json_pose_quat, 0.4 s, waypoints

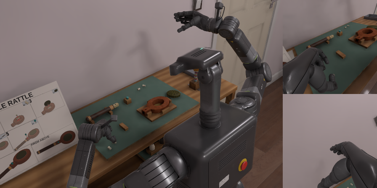R 469 -295 464, 64 72 -25, 77 -61 20, 96, tips 15 -12 123, 21 106 124, 4 106 125, -13 107 122, -28 104 102. L 443 119 66, -10 -49 -86, -93 34 -9, 19, tips 17 -23 107, 17 -71 107, 6 -44 75, -10 -40 66, -22 -39 59. Base. Camera -379 615 950, 64 -51 -57, -65 -76 -3
{"right": {"position": [0.469, -0.295, 0.464], "rotation": [0.190, -0.683, -0.399, -0.582], "gripper": 0.096, "thumb": [0.015, -0.012, 0.123], "index": [0.021, 0.106, 0.124], "middle": [0.004, 0.106, 0.125], "ring": [-0.013, 0.107, 0.122], "little": [-0.028, 0.104, 0.102]}, "left": {"position": [0.443, 0.119, 0.066], "rotation": [0.184, 0.542, -0.799, 0.184], "gripper": 0.019, "thumb": [0.017, -0.023, 0.107], "index": [0.017, -0.071, 0.107], "middle": [0.006, -0.044, 0.075], "ring": [-0.010, -0.040, 0.066], "little": [-0.022, -0.039, 0.059]}, "base": [0.000, 0.000, 0.000]}

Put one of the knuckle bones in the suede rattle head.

{"left": {"position": [0.444, 0.117, 0.032], "rotation": [0.173, 0.526, -0.819, 0.148], "middle": [0.006, -0.043, 0.074]}}
